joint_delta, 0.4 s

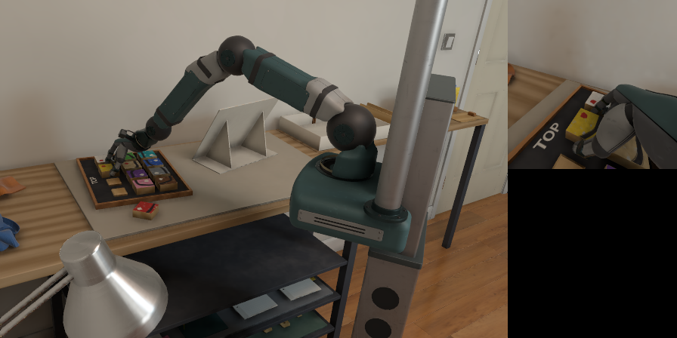R joints 8 64 78 -10 43, 795 -74 40, 37 36 -86, 75 -66 5, 38, tips 15 12 125, 15 83 126, 7 45 63. Torso joints 660. Base. Camera -82 1109 708, 29 -86 -41, -93 -35 8

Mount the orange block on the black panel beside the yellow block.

R502471524508497506t500494500i500504500m500498510 B500500500
